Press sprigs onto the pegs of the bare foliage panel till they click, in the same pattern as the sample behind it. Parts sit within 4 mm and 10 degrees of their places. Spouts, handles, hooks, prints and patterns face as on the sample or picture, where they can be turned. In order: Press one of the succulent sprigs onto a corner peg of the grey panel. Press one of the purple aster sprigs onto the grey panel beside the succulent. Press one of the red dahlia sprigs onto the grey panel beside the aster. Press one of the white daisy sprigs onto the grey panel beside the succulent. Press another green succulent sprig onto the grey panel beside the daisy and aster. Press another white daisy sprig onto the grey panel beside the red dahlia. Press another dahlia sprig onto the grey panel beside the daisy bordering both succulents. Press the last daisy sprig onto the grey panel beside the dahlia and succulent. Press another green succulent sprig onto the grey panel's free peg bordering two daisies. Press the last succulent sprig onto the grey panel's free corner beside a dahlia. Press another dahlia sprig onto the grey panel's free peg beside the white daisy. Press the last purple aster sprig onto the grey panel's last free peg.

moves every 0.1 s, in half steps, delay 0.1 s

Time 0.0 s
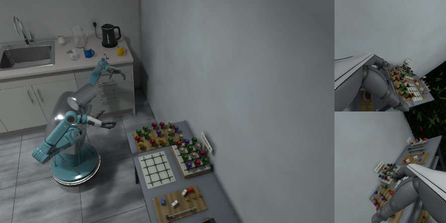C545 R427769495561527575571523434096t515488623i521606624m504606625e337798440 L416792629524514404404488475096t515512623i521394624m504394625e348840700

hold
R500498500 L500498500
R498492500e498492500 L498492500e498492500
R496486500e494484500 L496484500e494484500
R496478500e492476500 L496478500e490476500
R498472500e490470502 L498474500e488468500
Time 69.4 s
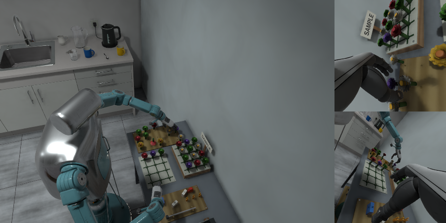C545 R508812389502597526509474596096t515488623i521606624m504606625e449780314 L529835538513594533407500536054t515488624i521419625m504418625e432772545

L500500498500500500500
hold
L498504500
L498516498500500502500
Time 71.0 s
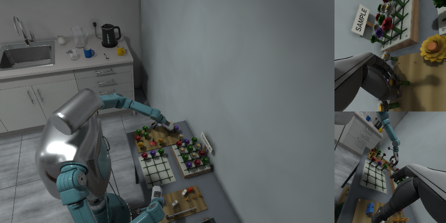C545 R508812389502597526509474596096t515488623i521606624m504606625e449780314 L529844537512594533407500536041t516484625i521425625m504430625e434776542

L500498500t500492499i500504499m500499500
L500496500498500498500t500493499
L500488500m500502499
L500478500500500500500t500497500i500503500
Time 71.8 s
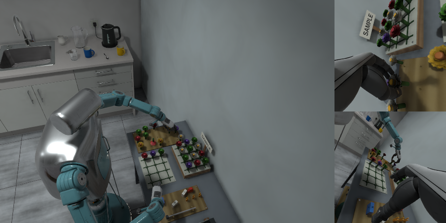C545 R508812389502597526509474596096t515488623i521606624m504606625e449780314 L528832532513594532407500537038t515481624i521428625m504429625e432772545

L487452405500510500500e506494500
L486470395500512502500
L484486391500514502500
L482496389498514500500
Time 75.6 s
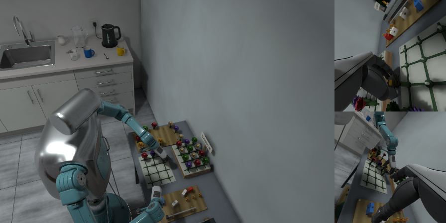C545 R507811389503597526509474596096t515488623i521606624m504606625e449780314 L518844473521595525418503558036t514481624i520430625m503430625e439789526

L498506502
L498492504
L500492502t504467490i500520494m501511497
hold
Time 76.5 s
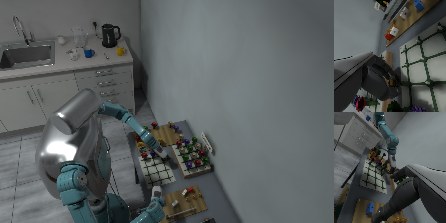C545 R508812389502597526509474596096t515488623i521606624m504606625e449780314 L518843473520595524418502558034t515479624i522430625m504430625e439788527

L500500500t500492499i499505499m500503499
L500502500t500501500i500499500m500499500
Lt500501500i500498500m500498500
L500500500t500501500i500498500m500497500
L500498500t500502500i500498500m500497500
L500496500t500505500i500495500m500494501
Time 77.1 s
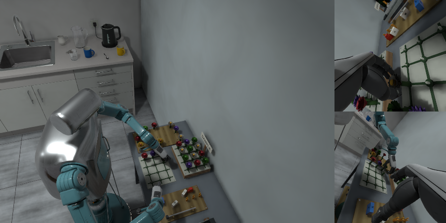C545 R508812389502597526509474596096t515488623i521606624m504606625e449780314 L518843473520595525418502558039t515482624i522427626m504428625e439788527

L494482508t500508500i500491500m500491501
L487468520500498500500t500506500i499493500m500492500
L472464543500488500500t500503500
L458468562500480502500
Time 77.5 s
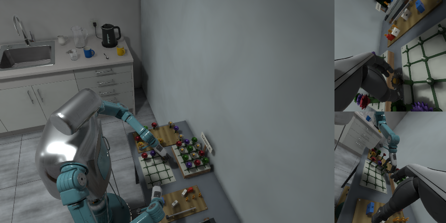C545 R508812389502597526509474596096t515488623i521606624m504606625e449780314 L516838476520595525417502556054t515488624i522419626m504419625e436786531

L449478574500474502500
L447488578500468502500
L449494578500466502500t500499500
L451498576500466502500e451474538
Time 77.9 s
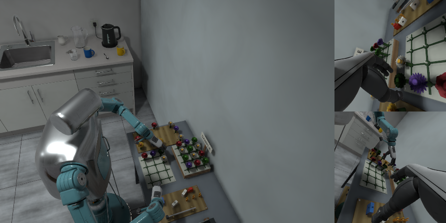C545 R508812389502597526509474596096t515488623i521606624m504606625e449780314 L505834492513595528407502538055t515489624i521419626m504418625e424782541

L451500576500466502500e455470536
L449500576502466502500
L449500576502466502500
L449500578500468500500
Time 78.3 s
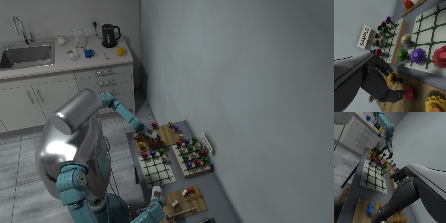C545 R508812389502597526509474596096t515488623i521606624m504606625e449780314 L494833509504595530401500513054t515488624i521419626m504418625e414775549

L453502572500474500500
L460504561500480502500
L472508543500488502500
L481512527502494502500
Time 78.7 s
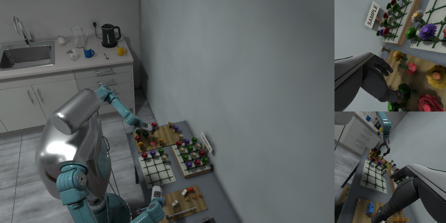C545 R508812389502597526509474596096t515488623i521606624m504606625e449780314 L485834523499595530400500496054t515488624i521419626m504418625e407767554

L492510512
L498504502500498500500
L500500500
hold
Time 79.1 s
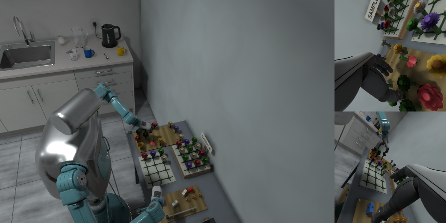C545 R508812389502597526509474596096t515488623i521606624m504606625e449780314 L483835526498595530400500493054t515488624i521419626m504418625e406766554

L500502500
L500512500500502500500
L500524500
L502532500
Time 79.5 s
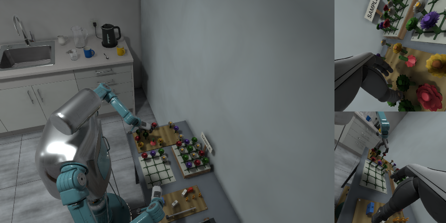C545 R508812389502597526509474596096t515488623i521606624m504606625e449780314 L483838526498595530400500494054t515488624i521419626m504418625e406767554

L502534500t500497500i500503500m500503500
L500528500t500495500i500505500m500505500
L500518500
L500508500t500496500i500505500m500505500
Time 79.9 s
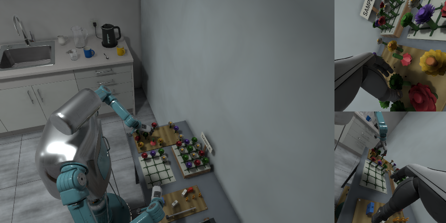C545 R508812389502597526509474596096t515488623i521606624m504606625e449780314 L483844526498595530400500494046t515484624i521423626m504422625e406771552

Lt500496500i500505500m500505500
Lt500496500i500506500m500505500
L500500500t499500500i500501500m500505500
Lt500501500m500505500
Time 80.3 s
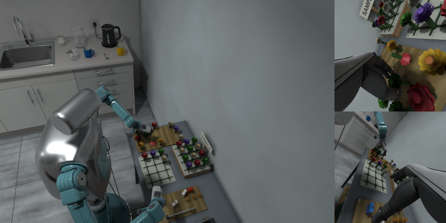C545 R508812389502597526509474596096t515488623i521606624m504606625e449780314 L483844526498595530400500494040t515482625i521427626m504428625e406771552

Lm500505500
Lt500496500i500504500m501500500
Lt500493499i500504499
L500498500502500498500i500504499m500499500
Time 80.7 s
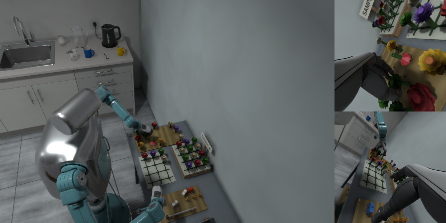C545 R508812389502597526509474596096t515488623i521606624m504606625e449780314 L483844526498595530400500494039t515482625i521428626m504429625e406771552

L498492500m500501499
L498482498500500500500i500504500
L500468498t501496500
L504454492500502500500m500501500
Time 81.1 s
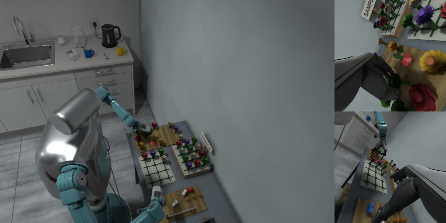C545 R508812389502597526509474596096t515488623i521606624m504606625e449780314 L483840525499595531400500494037t515481624i521428626m504429625e406769553

L511440474500506500500t501497500
L518432455500510500500i500503499
L524440435500518500500e534510493
L527456419500526500500
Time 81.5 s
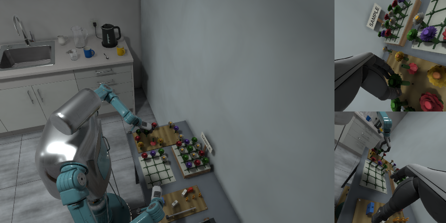C545 R508812389502597526509474596096t515488623i521606624m504606625e449780314 L486827516501595531400501502037t515481625i521429625m504429625e410769553

L531474411500532500500
L533486409500534502500
L531494409500534502500
L531498411500536500500
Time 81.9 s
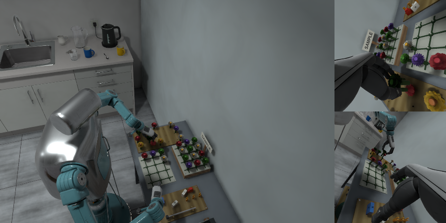C545 R508812389502597525509474596096t515488623i521606624m504606625e449780314 L493823497508595530404500526036t515481625i521429625m504430625e420778546

L533500411500536498500
L533504409498534500500
L531516411498530500500
L529532421500526500500
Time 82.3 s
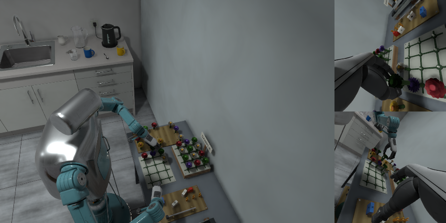C545 R508812389502597525509474596096t515488623i521606624m504606625e449780314 L501825477515595527413500550036t515481625i521429625m504430625e431785536

L520550443500518500500
L513558464500510500500
L505552484498506500500
L502538494498502498500e494506496
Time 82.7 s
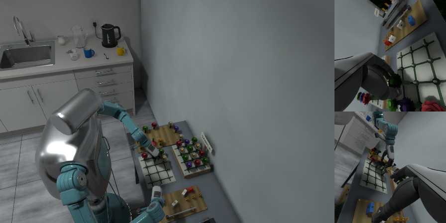C545 R508812389502597526509474596096t515488623i521606624m504606625e449780314 L504835468518595526418499558036t515481625i521429625m504430625e433790529

L500520500
L500506500
hold
hold
hold
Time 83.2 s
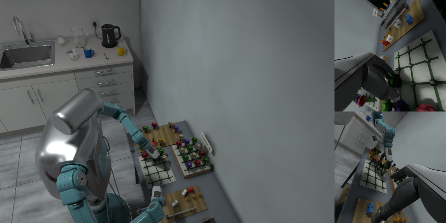C545 R508812389502597526509474596096t515488623i521606624m504606625e449780314 L504838468518595525418500558036t515480625i521429625m504430625e433790529

L500502500504500498500
L500506500506500498500
L500510500504500498500
L500510500
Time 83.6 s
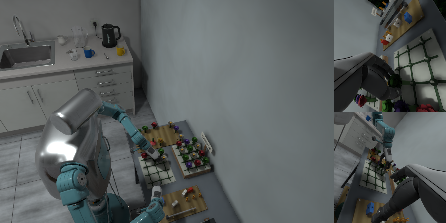C545 R508812389502597526509474596096t515488623i521606624m504606625e449780314 L504839468519594528418500558036t515480625i521429625m504430625e433791528

L500510500
L500512500
L500512500
L500512500
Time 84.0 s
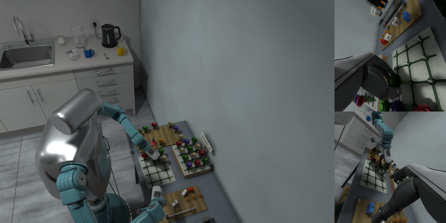C545 R508812389502597526509474596096t515488623i521606624m504606625e449780314 L504842468520594528418500558036t515480625i521429625m504430625e432791528

L500510500
L500506500
hold
hold
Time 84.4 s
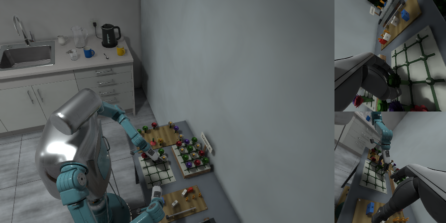C545 R508812389502597526509474596096t515488623i521606624m504606625e449780314 L504843468519594528418500558036t515481625i522429625m504430625e432792527

hold
Lt501494499i499503500m500501500
L502500500t501486498i499508499m500504499
L502502498t502478495i499513497m500507498
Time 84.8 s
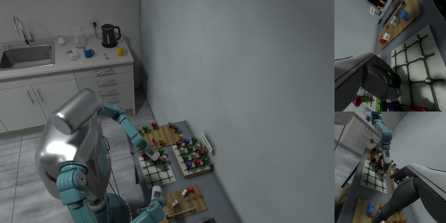C545 R508812389502597526509474596096t515488623i521606624m504606625e449780314 L504843468519594528418500558038t515481625i521428626m504429625e432792527

L502504498t502474494i499517496m500508498
L500508498
L500510498t503471492i499518495m501509497
L502512500t504468491i499520494m501510497
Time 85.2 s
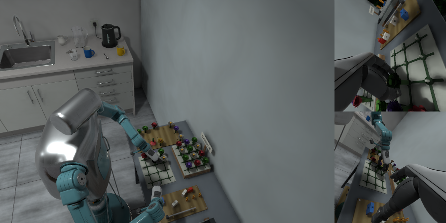C545 R508812389502597526509474596096t515488623i521606624m504606625e449780314 L504844468519594528418499558036t513481624i521429626m504430625e432792527

L500516500t506465489i499522493m501511496
Li499521493
L500510500
L500498500t508465489
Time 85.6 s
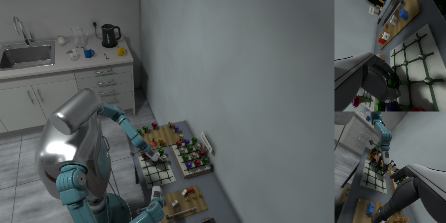C545 R508812389503597526509474596096t515488623i521606624m504606625e449780314 L504845468520594529418499558036t512481624i521430625m504430625e432792526

L500484500
L500482500
hold
hold
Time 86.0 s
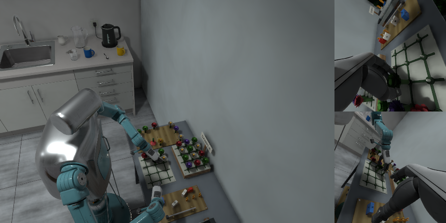C545 R508812389502597526509474596096t515488623i521606624m504606625e449780314 L504843468519594529418499558036t515481624i522430625m504430625e432792527

hold
Lt503473493i499516495m500508498
Lt501491499i499506499m500503500
Lt500501500i500499500m500499500
Lt500501500i500499500m500499500
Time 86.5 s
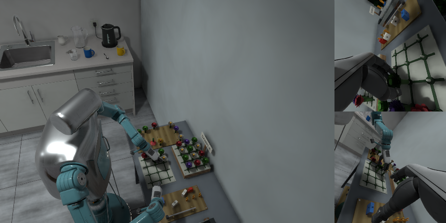C545 R508812389502597526509474596096t515488623i521606624m504606625e449780314 L504842468519594528418499558037t515482625i522429626m503430625e432792527

L502498498t500501500i500498500m500498500
Lt501501500i500498500m500497500
Lt501504500i500494500m500494500
Lt500505499i500492499m500492500
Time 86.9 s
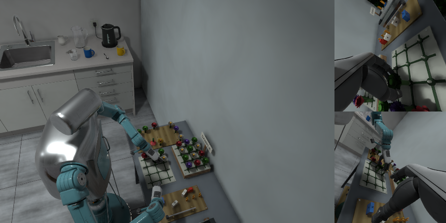C545 R508812389502597526509474596096t515488623i521606624m504606625e449780314 L504842468520594528418500558043t515485625i522426626m503428625e432792527

Lt500503499i499494499
Lt499500500i499497500
Lt500498500m501499500
hold
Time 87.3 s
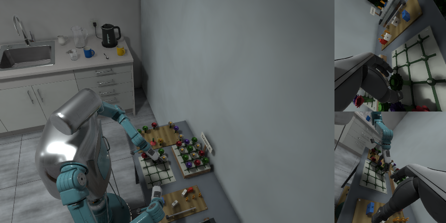C545 R508812389502597526509474596096t515488623i521606624m504606625e449780314 L504842468520594528418500558052t515487624i521419626m504420625e432792527

Lt500499500i500501500
L500502500496500502500
L502504500492500504500t500497500i500503500m500502500
L502502500494500502500t500495500i500505500m500505500
Li500505500
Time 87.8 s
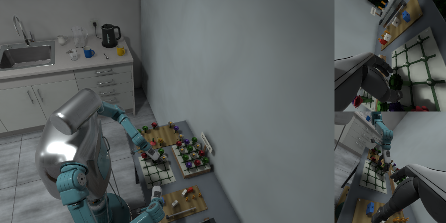C545 R508812389502597526509474596096t515488623i521606624m504606625e449780314 L505843468518595525418500558049t515486624i521421625m504421625e432791528

L500500498t500496500i500505500m500505500
Lt500496500i500505500m500504500
Lt500496500i500505500m500504500
Lt500501500i500501500m500504500
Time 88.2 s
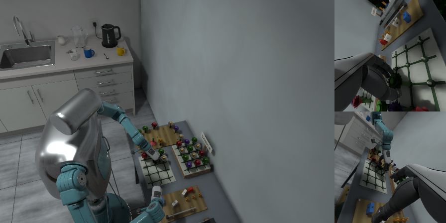C545 R508812389502597526509474596096t515488623i521606624m504606625e449780314 L505843468518595524418501558040t515482624i521426626m504427625e432791528

Lm500504500
Lm500505500
Lt501492499i500505499m499500500
Lt501483497i500510498m500502499
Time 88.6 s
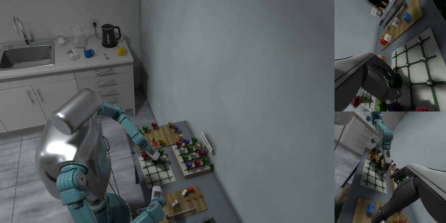C545 R508812389502597526509474596096t515488623i521606624m504606625e449780314 L505843468518595524418501558040t515484624i521427626m504431625e432791528

Lt501482497i500511498
Lt501481496i500513497m500505498
Lt502479496i499515497m500506498
Lt502478495i499516496
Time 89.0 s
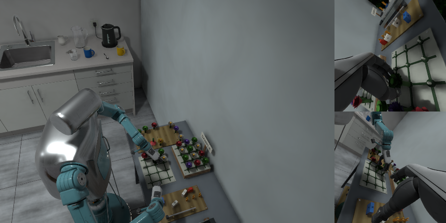C545 R508812389502597526509474596096t515488623i521606624m504606625e449780314 L505843468518595524418501558036t515480624i522428625m504430625e432791528

Lt503477494i499517495m501507498
hold
hold
hold
L498508502
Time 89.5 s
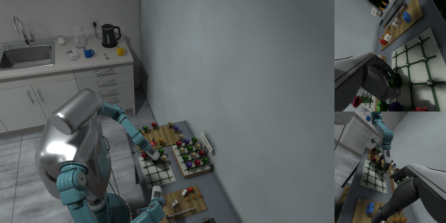C545 R508812389502597526509474596096t515488623i521606624m504606625e449780314 L505843468518595524418501558035t515480624i521428625m504431625e432791528

L496516504
L496520504t503475494i499518495
L496524502t503471492i499519495m500507498
Lt504468491i499521494m500508498
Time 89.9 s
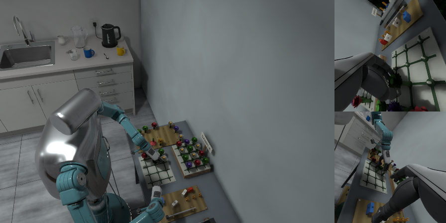C545 R508812389503597526509474596096t515488623i521606624m504606625e449780314 L505843468520595524418502558035t514480624i521429625m504432624e431792528

L496520502t504467490i499522494m500509498
L496508502
L496494502m501509497
L498492502
